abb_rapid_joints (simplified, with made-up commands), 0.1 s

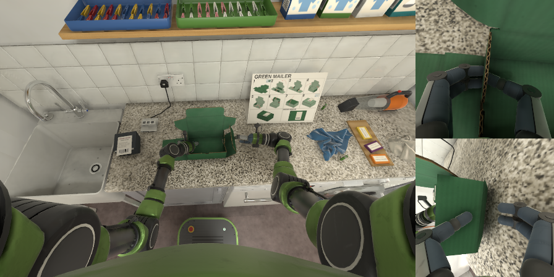R joints 20 20 48 85 -102 43, 578 -167 63, 34 74 -58, 24 -67 -71, 40, tips 0 -29 130, 12 28 131, -12 29 131. L joints -7 -2 83 47 -47 63, 583 114 10, 64 5 -77, 6 -100 -1, 0, tips 0 7 127, 12 -8 129, -12 -9 128. Torso joints 816. Base. Head 0 60. Camera 96 -1 895, 50 0 -86, 0 -100 0
T_ROB_R: MoveAbsJ [19.7,19.9,47.6,85.4,-102.5,43.3], v10, fine, tool0;
T_ROB_R: g_MoveTo 40.3;
T_ROB_R: Set_thumb [0.0,-28.9,129.5];
T_ROB_R: Set_index [11.5,28.3,130.8];
T_ROB_R: Set_middle [-11.5,28.7,130.8];
T_ROB_L: MoveAbsJ [-7.3,-1.6,82.8,47.3,-46.6,63.1], v10, fine, tool0;
T_ROB_L: g_MoveTo 0.0;
T_ROB_L: Set_thumb [0.0,6.6,127.3];
T_ROB_L: Set_index [11.5,-8.2,129.2];
T_ROB_L: Set_middle [-11.5,-8.7,128.2];
Set_torso [816.0];
Set_base [0.0,0.0,0.0];
Set_head [-0.1,59.9];

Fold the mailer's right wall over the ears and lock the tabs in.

T_ROB_R: MoveAbsJ [16.1,19.5,49.5,86.9,-102.4,45.2], v150, fine, tool0;
T_ROB_R: g_MoveTo 40.9;
T_ROB_R: Set_thumb [0.0,-28.7,129.6];
T_ROB_R: Set_index [11.5,28.5,130.7];
T_ROB_R: Set_middle [-11.5,28.4,130.7];
T_ROB_L: MoveAbsJ [-7.3,-1.4,80.1,49.6,-44.7,60.1], v150, fine, tool0;
T_ROB_L: g_MoveTo 0.6;
T_ROB_L: Set_thumb [0.0,1.3,124.7];
T_ROB_L: Set_index [11.5,-3.2,127.4];
T_ROB_L: Set_middle [-11.5,-2.8,127.6];
Set_torso [815.0];
Set_base [0.0,-0.1,0.0];
